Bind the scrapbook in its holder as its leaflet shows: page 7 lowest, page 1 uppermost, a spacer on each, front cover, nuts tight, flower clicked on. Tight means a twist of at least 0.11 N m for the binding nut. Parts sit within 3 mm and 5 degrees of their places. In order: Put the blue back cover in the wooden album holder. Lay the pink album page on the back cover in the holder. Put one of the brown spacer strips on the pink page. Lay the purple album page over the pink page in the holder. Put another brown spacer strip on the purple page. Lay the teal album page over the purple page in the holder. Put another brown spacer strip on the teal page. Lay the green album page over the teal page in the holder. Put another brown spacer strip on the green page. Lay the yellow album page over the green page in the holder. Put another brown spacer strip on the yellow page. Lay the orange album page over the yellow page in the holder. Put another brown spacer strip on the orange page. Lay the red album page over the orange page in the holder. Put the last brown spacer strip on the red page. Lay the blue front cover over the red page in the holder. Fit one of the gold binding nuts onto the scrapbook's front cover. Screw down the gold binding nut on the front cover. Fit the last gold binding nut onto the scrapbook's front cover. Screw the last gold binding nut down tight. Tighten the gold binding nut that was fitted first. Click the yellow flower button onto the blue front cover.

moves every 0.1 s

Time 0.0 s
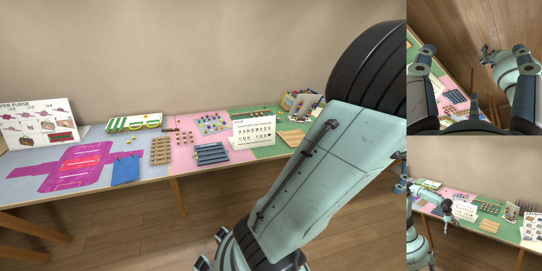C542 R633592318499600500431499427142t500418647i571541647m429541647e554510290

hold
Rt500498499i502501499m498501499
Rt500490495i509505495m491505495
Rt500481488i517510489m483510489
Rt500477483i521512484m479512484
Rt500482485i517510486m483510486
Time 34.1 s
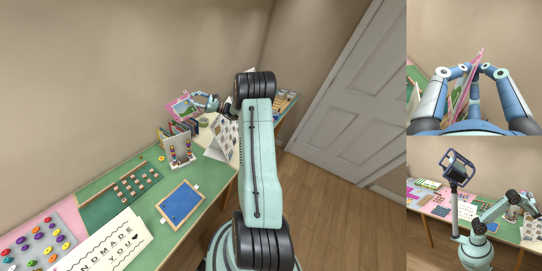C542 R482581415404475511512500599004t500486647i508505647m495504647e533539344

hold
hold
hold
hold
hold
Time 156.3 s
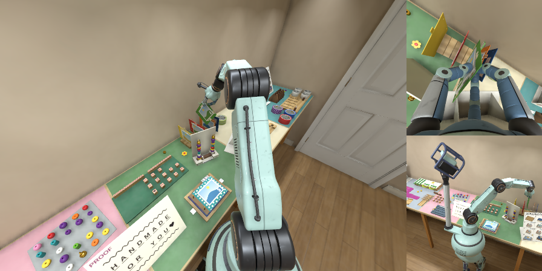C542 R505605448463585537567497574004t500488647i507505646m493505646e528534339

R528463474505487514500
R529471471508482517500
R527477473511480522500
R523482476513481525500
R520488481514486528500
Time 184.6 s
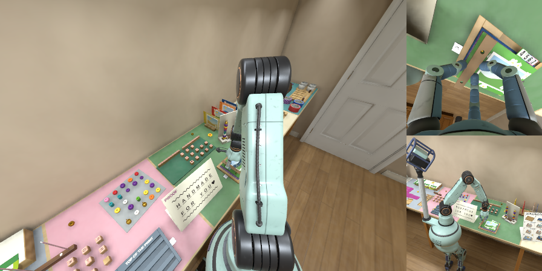C542 R542667372500600499567501574024t500476647i517510646m487509646e532528332

R500505500
R500504500
R500502500
R500501500
hold
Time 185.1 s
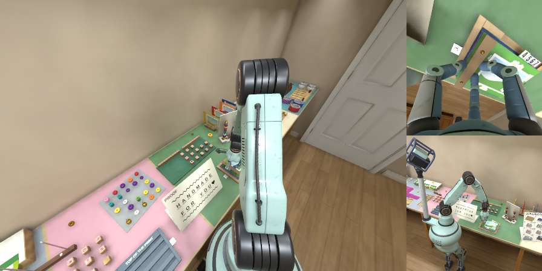C542 R542668372500600498567501574024t500476647i517510646m487509646e532529333

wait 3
R500501500
R500502500
R500504500
R500506500
R500507500
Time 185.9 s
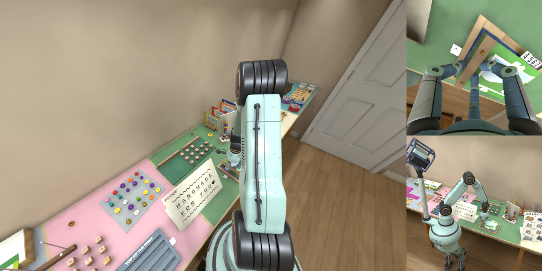C542 R542670372500600499567501574024t500476647i517510646m487509646e532530335

R500507500
R500506500
hold
R500501500
hold
hold
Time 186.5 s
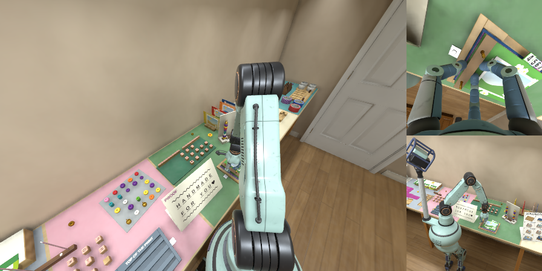C542 R542672372500600498567501574024t500476647i517510646m487509646e533531336

Rt500502500i500499500m500499500
Rt500501500i499500500m499500500
Rt500498500i502501500m498501500
Rt500496500i504502500m496502500
hold
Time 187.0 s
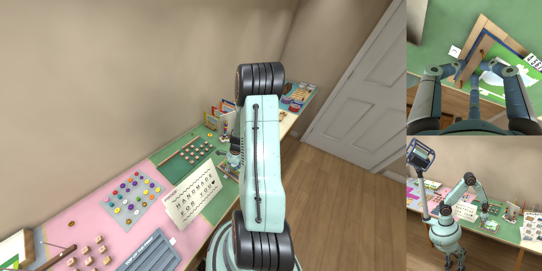C542 R542672372500600498567501574029t500473647i519511646m485510646e533531336

Rt500499500
Rt500502499
hold
Rt500501500m499501500
Rm498501500
R500498500m499501500
R500495499m495503500
R499487500i501501500m495502500
